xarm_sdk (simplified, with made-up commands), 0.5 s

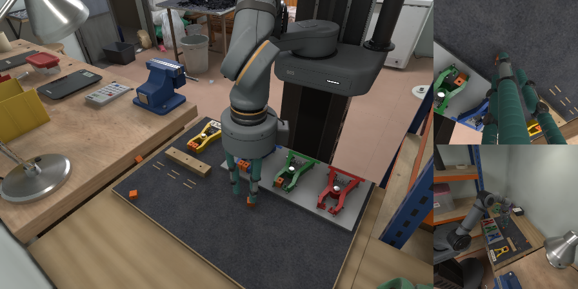R 572 69 69, 0 0 -100, 100 -3 0, 33. Base. Camera 902 260 529, -59 -48 -65, -59 81 -7
arm.set_servo_cartesian([571.8, 68.5, 68.9, 179.9, -0.2, 88.1])
arm.set_gripper_position(221)
base.move(0.0, 0.0, 0.0)

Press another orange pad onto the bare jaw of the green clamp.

arm.set_servo_cartesian([569.9, 64.6, 53.1, 179.9, 0.1, 88.2])
base.move(0.0, 0.3, 0.0)
